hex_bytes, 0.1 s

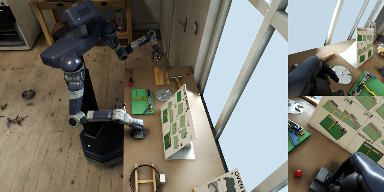R -43 1182 791, -1 99 14, 100 0 7, 2, tips 15 34 124, 16 58 125, 7 44 65, -10 41 58, -21 41 52. L 89 1038 1348, -37 57 -73, -89 0 45, 9, tips 15 -30 124, 15 -64 125, 7 -44 74, -10 -40 66, -22 -39 60. Base. Camera 2077, 0 74 68, 100 0 0

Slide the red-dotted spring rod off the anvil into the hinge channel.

800800800800800800FFA800800800800800800800800800800800800800800800800800800800800800E8A800800800800800800800800800800800800800800800800800800
